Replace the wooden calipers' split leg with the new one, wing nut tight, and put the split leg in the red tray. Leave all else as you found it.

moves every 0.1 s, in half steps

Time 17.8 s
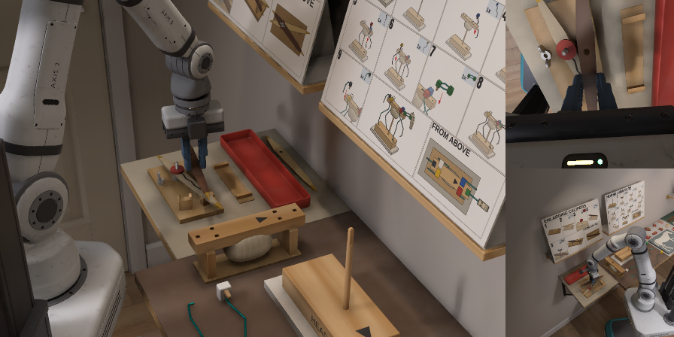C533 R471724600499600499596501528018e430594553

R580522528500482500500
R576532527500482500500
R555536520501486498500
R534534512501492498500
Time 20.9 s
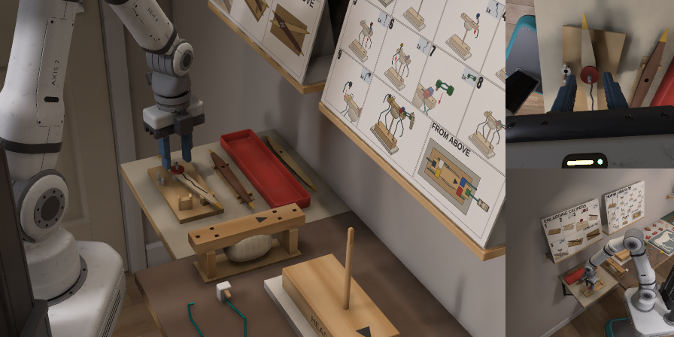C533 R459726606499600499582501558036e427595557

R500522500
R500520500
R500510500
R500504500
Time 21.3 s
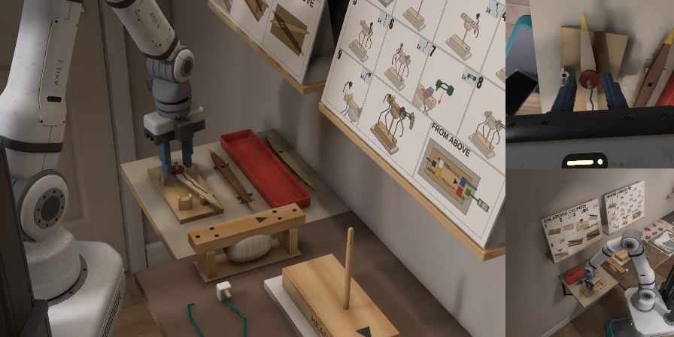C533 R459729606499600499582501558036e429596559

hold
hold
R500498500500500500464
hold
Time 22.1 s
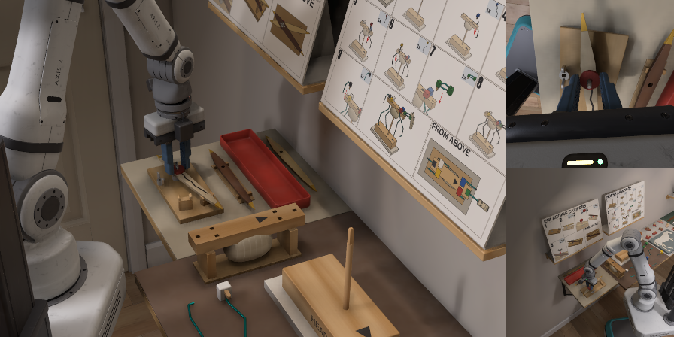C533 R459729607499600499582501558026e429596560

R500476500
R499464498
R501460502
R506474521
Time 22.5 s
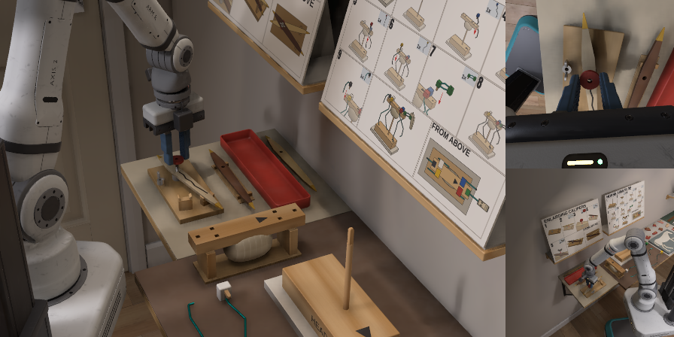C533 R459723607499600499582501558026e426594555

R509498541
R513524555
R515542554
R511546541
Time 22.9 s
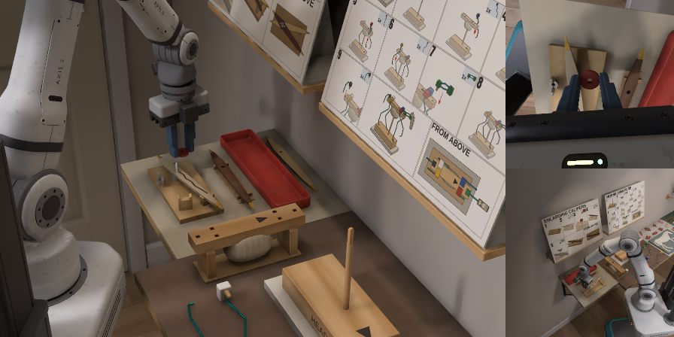C533 R462726617499600499582502558026e430598564

R506540523
R502528508
R501520502
R500512500
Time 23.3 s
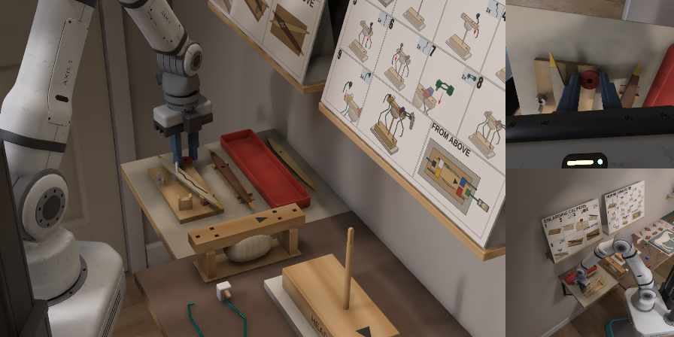C533 R462733620499600499582501558026e433602569

R499506498500500500515
R499502498500500500510
hold
hold
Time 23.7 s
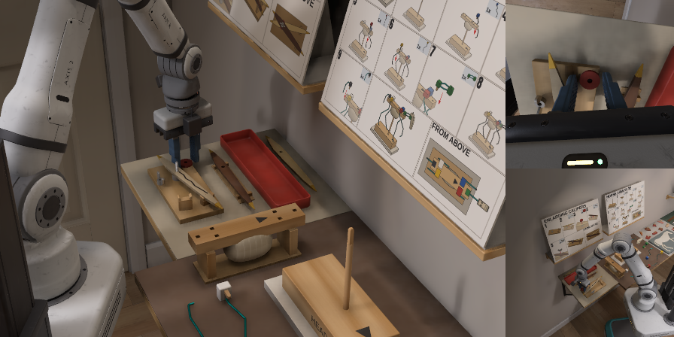C533 R462734620499600499582501558036e433602570

hold
hold
R500492500
R500484500500500500492
R501468496498500499500
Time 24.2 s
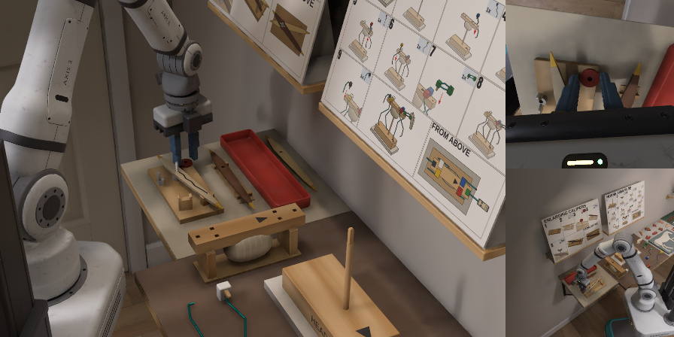C533 R462732619499600499582501558028e433602569

R502456491492500494500
R502454483484500488500
R501462475475500484500
R504474470470500481500
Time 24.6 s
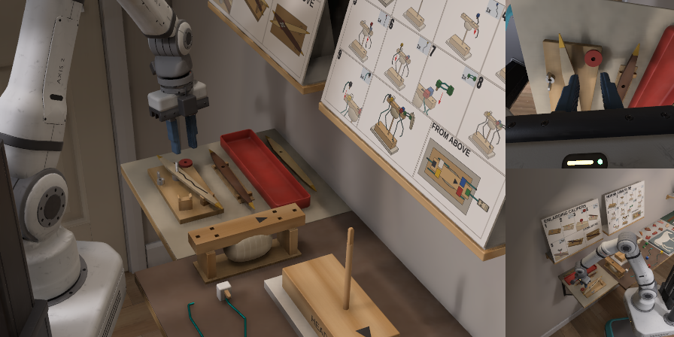C533 R463723615509599485582501557028e428599565

R506486467470500479500
R504494468470500479500
R504498468470500479500
R506502467470498479500
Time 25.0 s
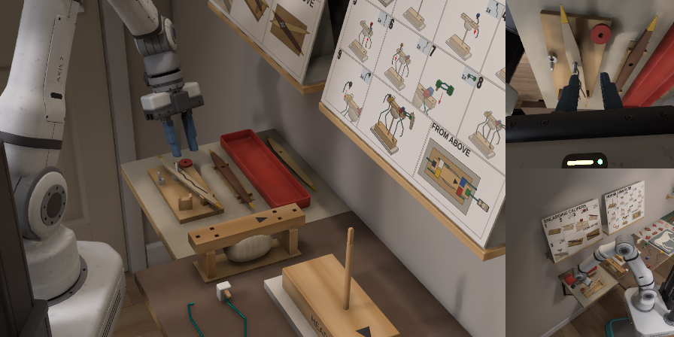C533 R464722608523590464582501557028e426600570

R504506468470498479500
R504508468470500479500
R504508470471500479500
R504508470471500479500
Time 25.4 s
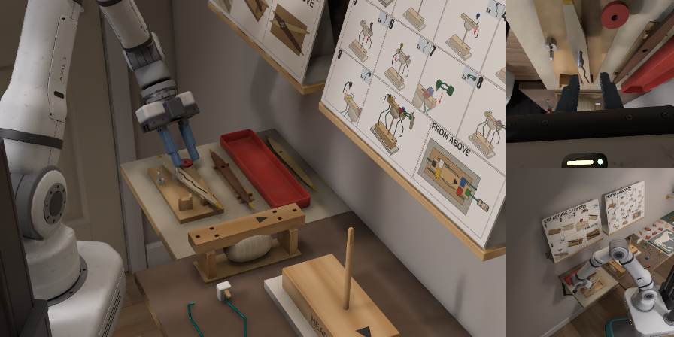C533 R465723602537576447582501558028e425605577

R504510470474500480500
R503510479479500485500
R500506485485500492500
R500502494493500496500
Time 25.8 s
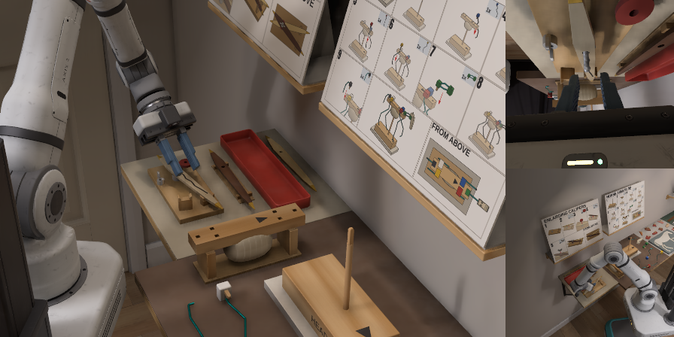C533 R465725598543564437582501558028e425609584

hold
hold
hold
R499512498
R498522499
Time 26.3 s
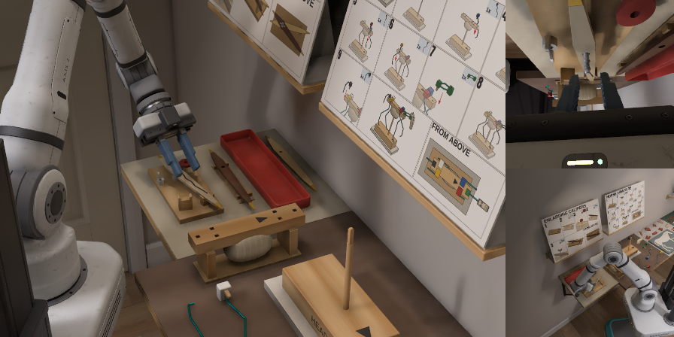C533 R465726597544564437582501558028e425610586

R498520501
R501512502
hold
R500500500
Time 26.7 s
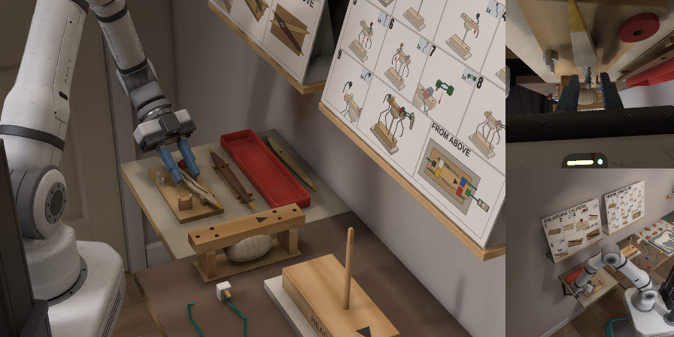C533 R465729598544564437582501558028e425612588

R500498500500500500472
hold
R500500500
hold
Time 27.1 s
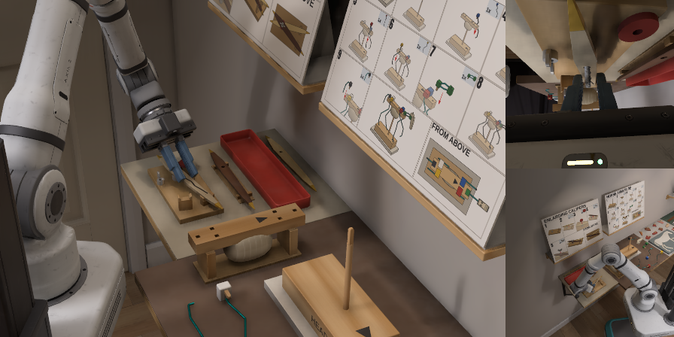C533 R465729598544564437582501558018e425612587

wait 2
R500498500
R499486498
R499472498
R499458498
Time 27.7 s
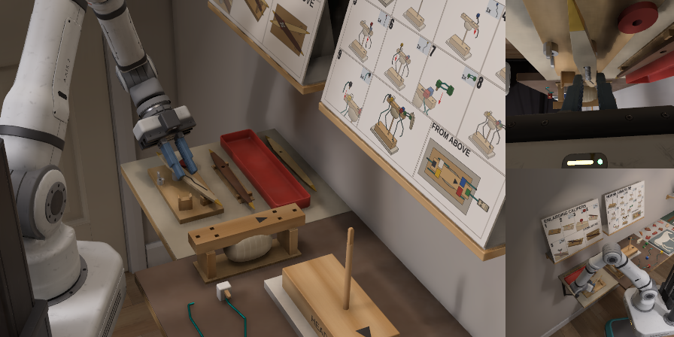C533 R465726597544564437582501558018e425610586

R504452501
R530466511501502498500
R558488522501506496500
R578506529501510496500
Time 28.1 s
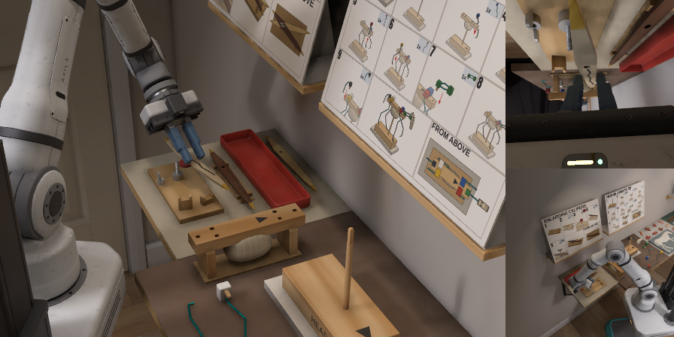C533 R471719600543564436583500556018e427609583

R585514533503510495500
R589516532504510493500
R590518534504510493500
R585520533504510493500
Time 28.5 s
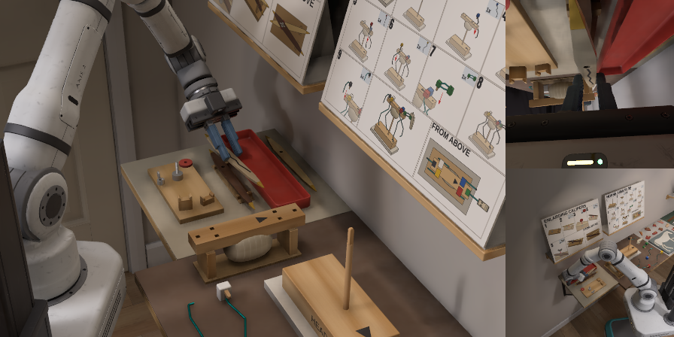C533 R487722606540564434587496549018e438617588

R578518529504508493500
R560514521502506493500
R537508515501504496500
R517504508
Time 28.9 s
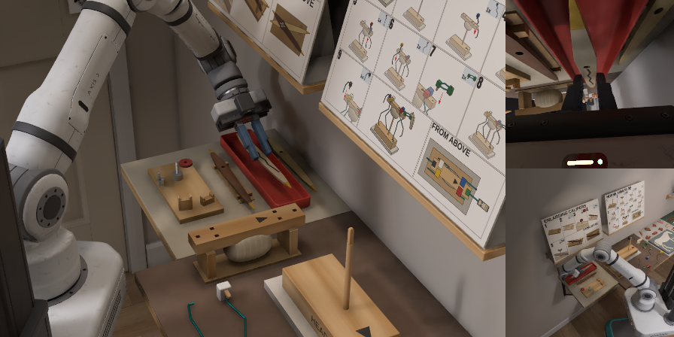C533 R503726612539563433590491544018e445625592

hold
hold
hold
R498508501501502498500
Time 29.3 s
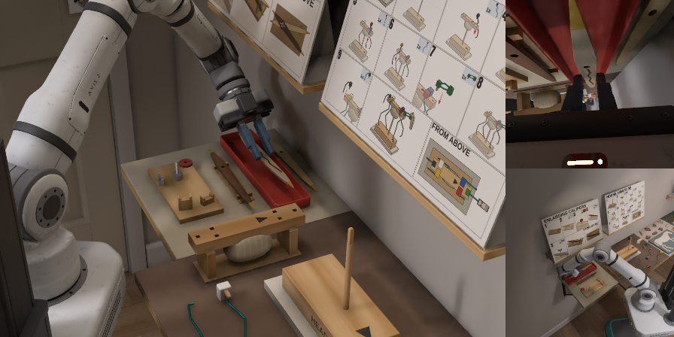C533 R503726612539563433589490544018e446625592

R498518501503504497500
R498526501503504497500
R498528501503504497500
R498524499
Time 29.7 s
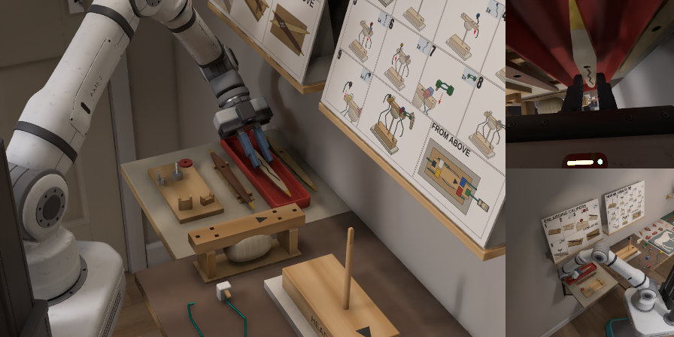C533 R503731612539564433590488541018e447628594

R498518499
R500510500
R500506500500500500514
R500504500500500500510
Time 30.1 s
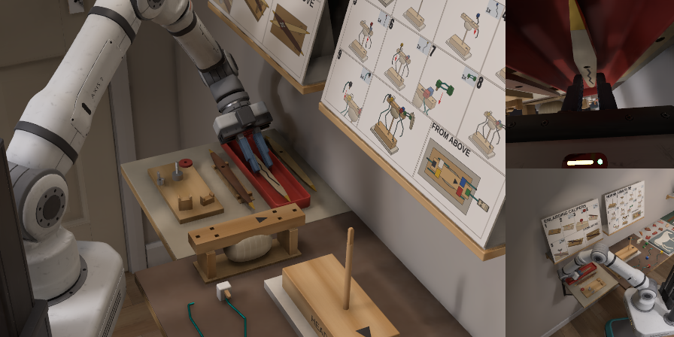C533 R503734612539564433591487541018e447629595

hold
hold
hold
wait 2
R500486500
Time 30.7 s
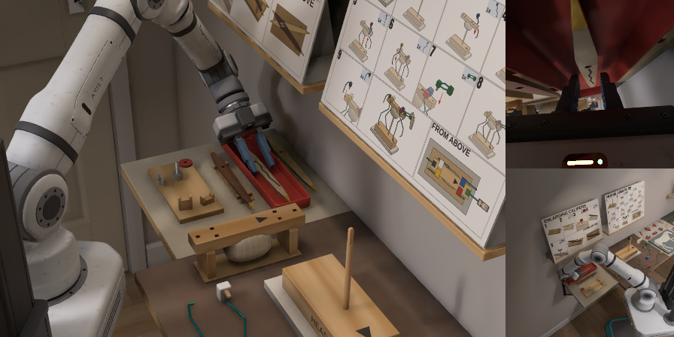C533 R503734612539564433590487541028e447630595

R501474502502500499472
R506472513508498498500
R514478527515494494500
R520486542524490489500
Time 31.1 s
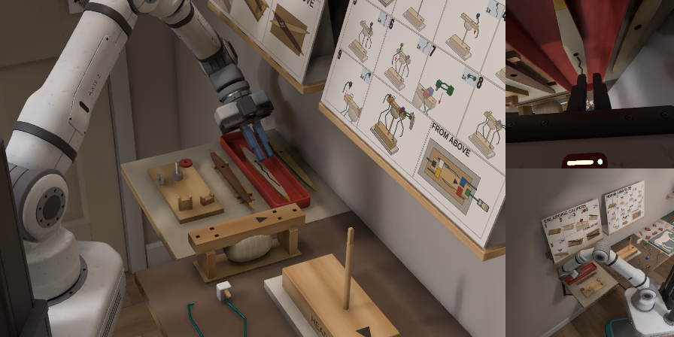C533 R505729616543567440589481542004e446626593

R522490552530486488500
R523494556534486487500
R523496556534486487500
R523500554532486487500
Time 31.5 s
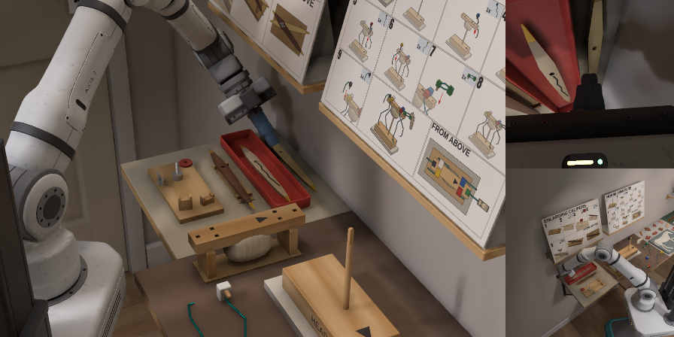C533 R509728628555575462582463544000e444622590

R522506550530486488500
R517510541524490489500
R511510526515492494500
R503506512508496498500
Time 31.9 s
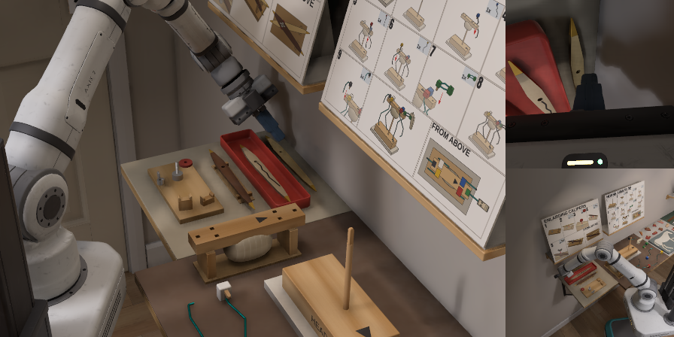C533 R513730635561576477576452543000e443621590

R501502502
R500500500
hold
R501500498
R505504488499500498500
R509510481
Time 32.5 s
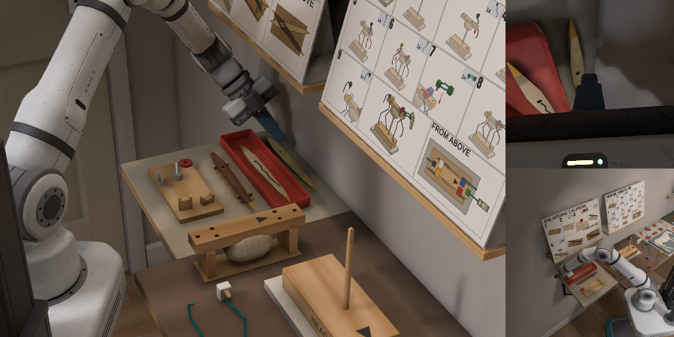C533 R513730635562575477576451543000e444621590

R509516481
R507518486
R502518493498500499500
R501514498
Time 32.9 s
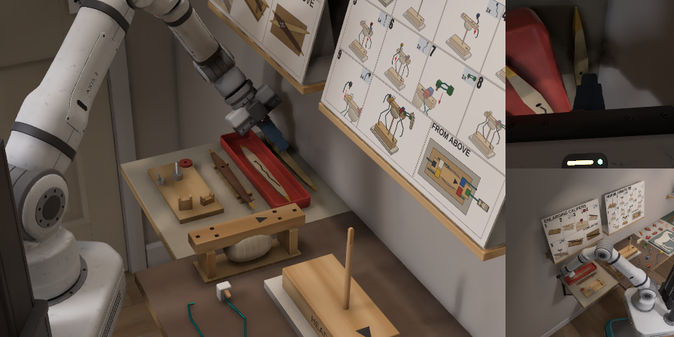C533 R514733632562575477576451543000e445622590

R500506500500500500500
R499504502
R494504510
R487504520
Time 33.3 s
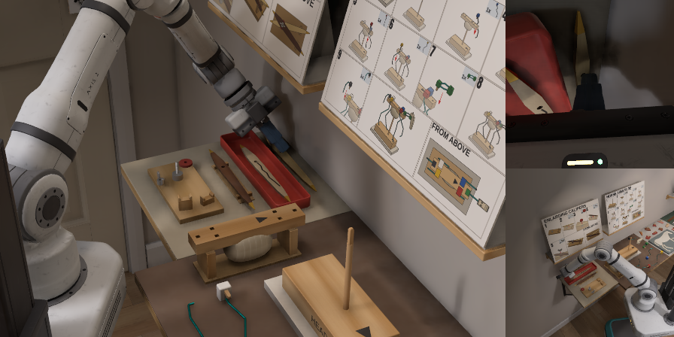C533 R514735632562575476576451543000e445623591

R481502530
R479504537
R477504539
R478504541
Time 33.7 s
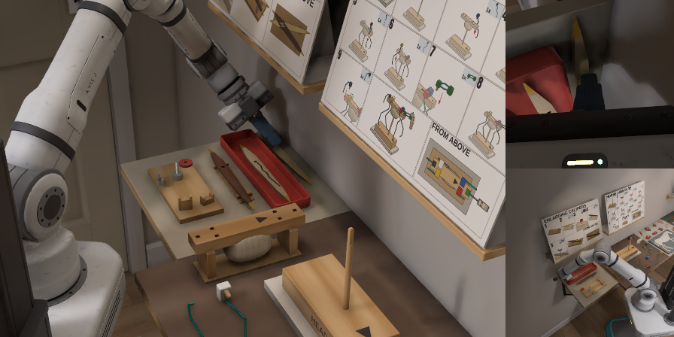C533 R510734639562575476576451543000e443625594

R478504541
R477506539
R477504539
R477504537
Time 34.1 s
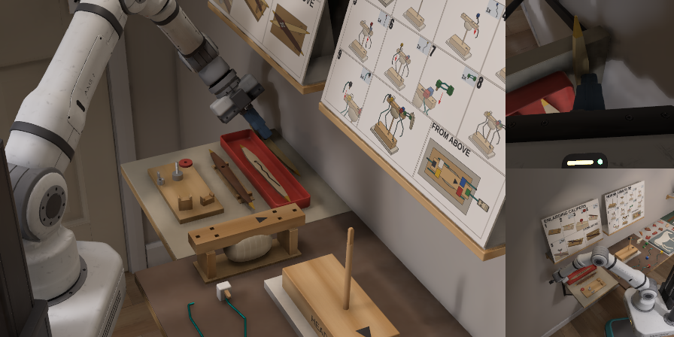C533 R505734647562575476576451543000e440628598

R480504534
R484502527
R492498517
R498490507
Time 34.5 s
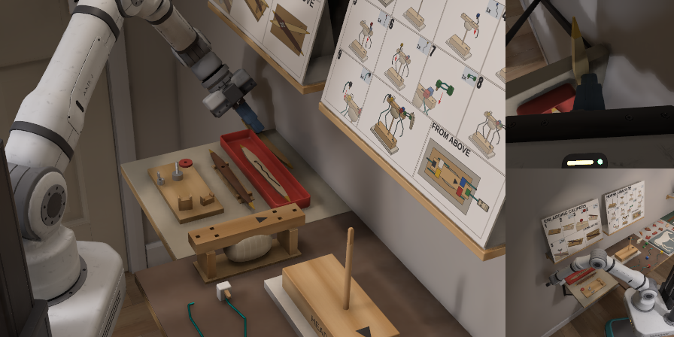C533 R502734653562575476576451543000e438631600

R502480501
R499472498500500500536
R498478501493500504500
R497486503485500506500
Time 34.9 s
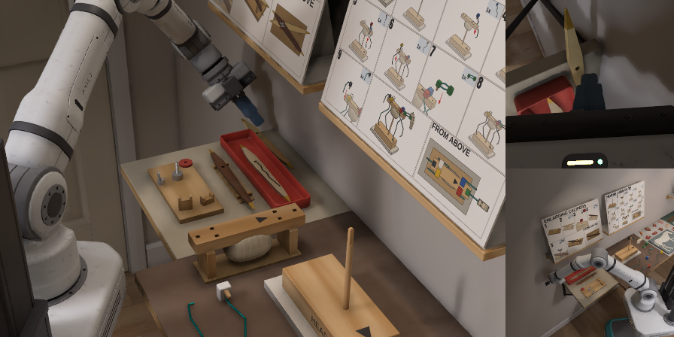C533 R502730653562575476576451543000e437629599

R497494505476502511500
R495500503470502512500
R493504504468502513500
R491506505469502515500
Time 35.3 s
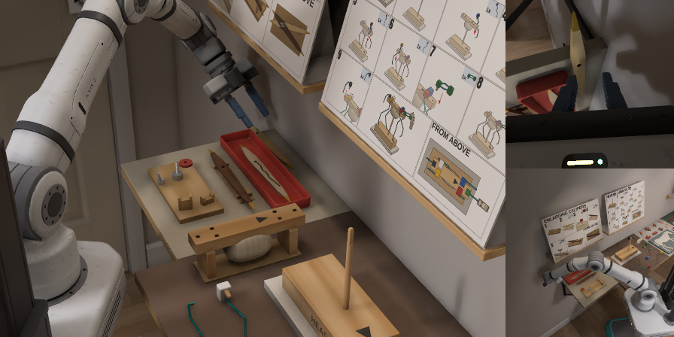C533 R501729654555573459580469551036e439637604

R491506505469502515500
R493506506469504515500
R493506506471504514500
R493508504473502514500
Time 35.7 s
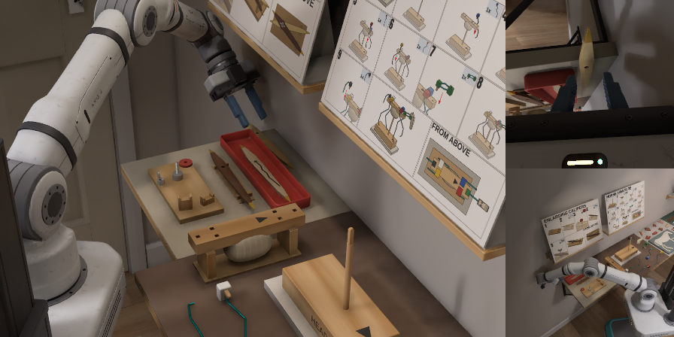C533 R499731655545568442584490554036e441651611

R494506502480502512500
R496504501488502507500
hold
hold
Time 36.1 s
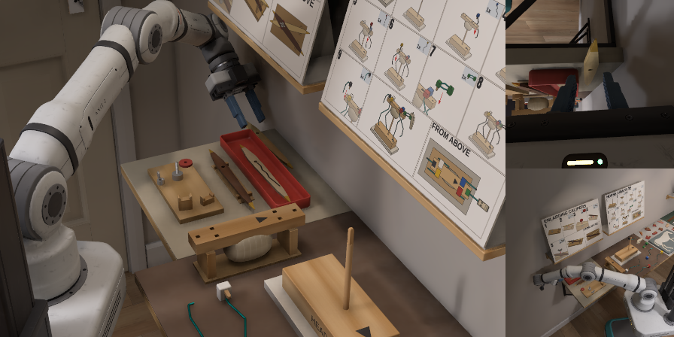C533 R498732656541564435584501554036e442659614

hold
hold
R500512500498500501500
R498522501
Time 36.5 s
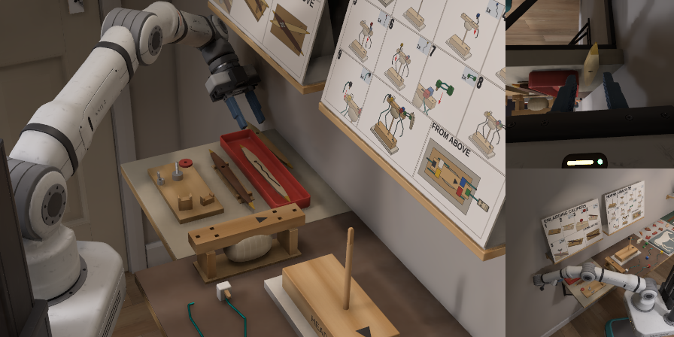C533 R498733655541563434584501554036e442660614

R499520502
R500510500
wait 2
R500500500
R500500500500500500464
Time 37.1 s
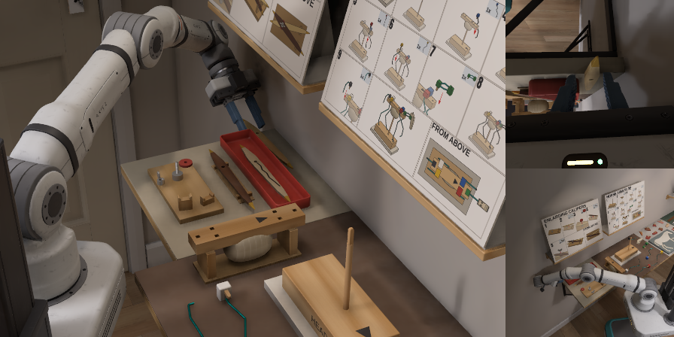C533 R498736656541563434584501554036e442662614

hold
hold
hold
hold
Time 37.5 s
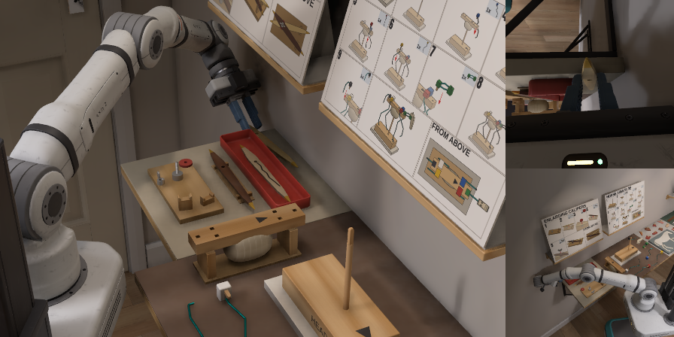C533 R498735656541563434584501554019e442662614

hold
R500494500
R500482500
R500468500
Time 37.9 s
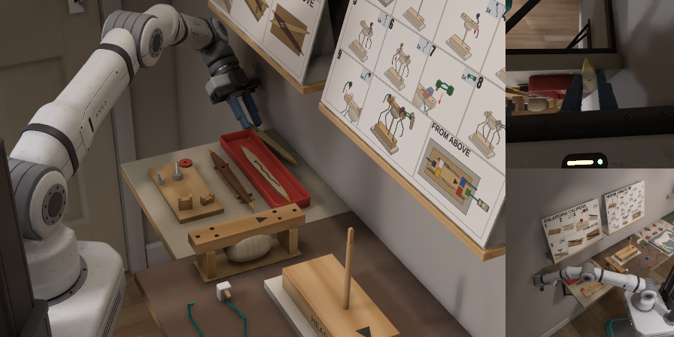C533 R498733656541563434584501554019e442661614

R500458500
R489458489
R470462467
R450468445500498500500
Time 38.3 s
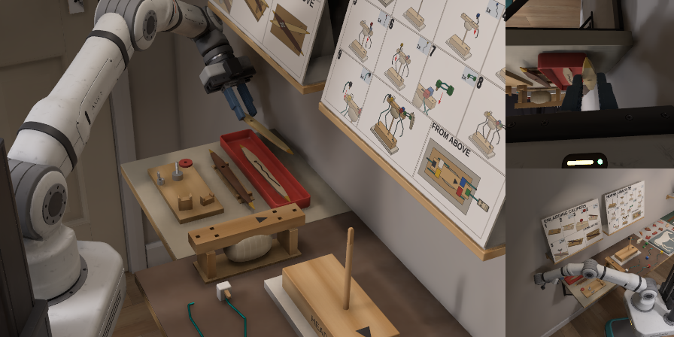C533 R494725651541563435584501554019e440652611

R436476430
R430484424500498500500
R427490420500498500500
R427492420499498502500
